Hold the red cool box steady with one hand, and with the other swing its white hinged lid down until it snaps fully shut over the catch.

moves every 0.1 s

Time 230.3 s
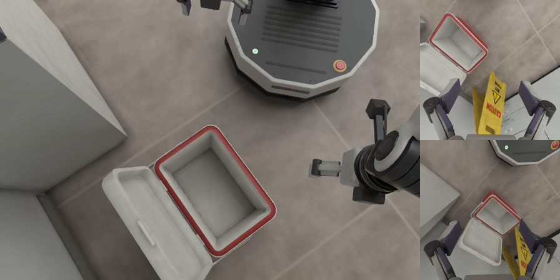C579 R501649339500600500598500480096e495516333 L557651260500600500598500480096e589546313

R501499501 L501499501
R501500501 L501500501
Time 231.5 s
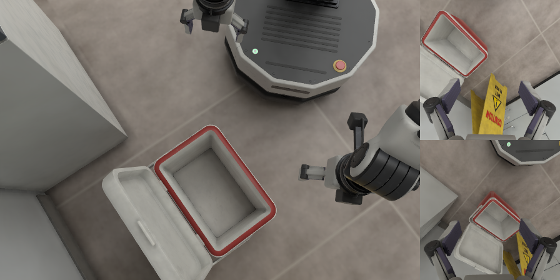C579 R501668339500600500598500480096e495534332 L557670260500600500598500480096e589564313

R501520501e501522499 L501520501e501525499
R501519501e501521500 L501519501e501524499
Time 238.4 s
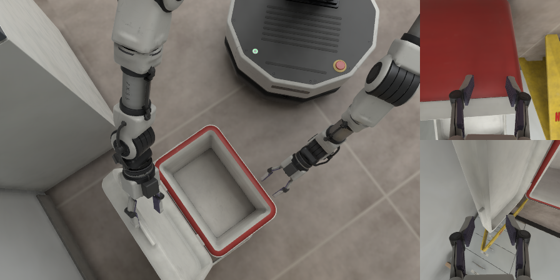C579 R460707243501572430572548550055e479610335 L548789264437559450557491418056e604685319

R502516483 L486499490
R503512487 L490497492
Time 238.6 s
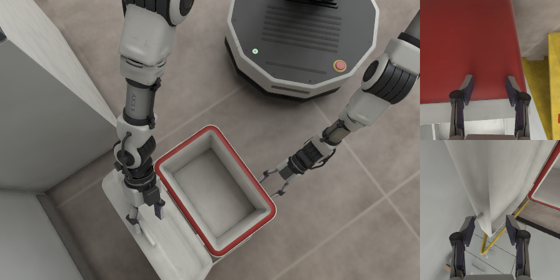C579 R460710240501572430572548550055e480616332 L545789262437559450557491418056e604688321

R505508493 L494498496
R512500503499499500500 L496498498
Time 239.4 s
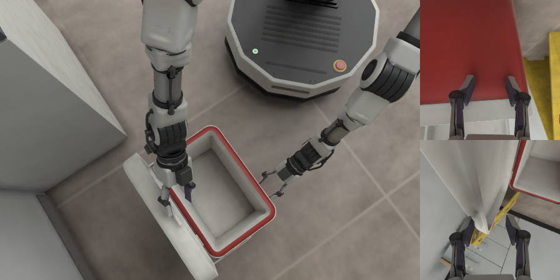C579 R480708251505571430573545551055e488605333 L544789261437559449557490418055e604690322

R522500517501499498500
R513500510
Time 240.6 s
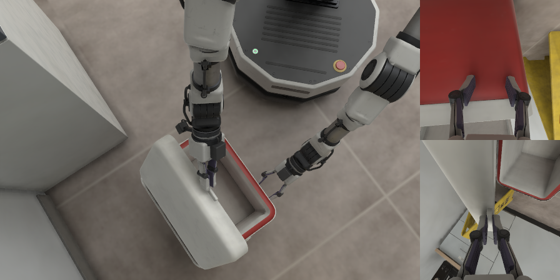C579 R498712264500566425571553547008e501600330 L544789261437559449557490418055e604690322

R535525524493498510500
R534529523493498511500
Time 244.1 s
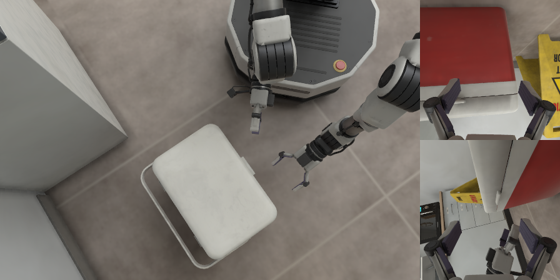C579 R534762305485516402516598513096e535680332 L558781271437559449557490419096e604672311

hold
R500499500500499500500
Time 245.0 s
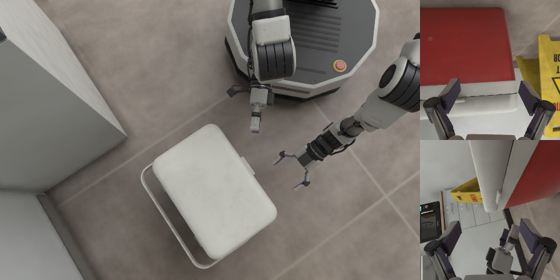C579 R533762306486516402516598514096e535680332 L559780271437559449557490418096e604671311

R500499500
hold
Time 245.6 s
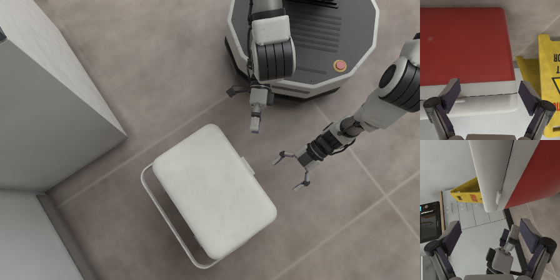C579 R533762306486516402516598514096e535680331 L559780271437559449557490418096e604671311

hold
hold
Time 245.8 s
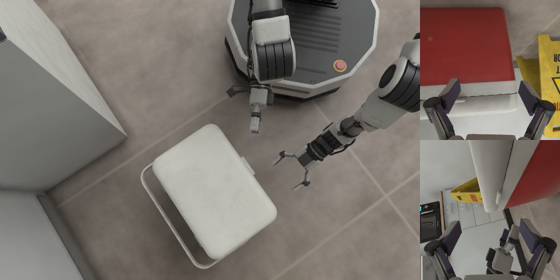C579 R533762306486516402516598514096e535680331 L559780271437559449557490418096e604671311

done
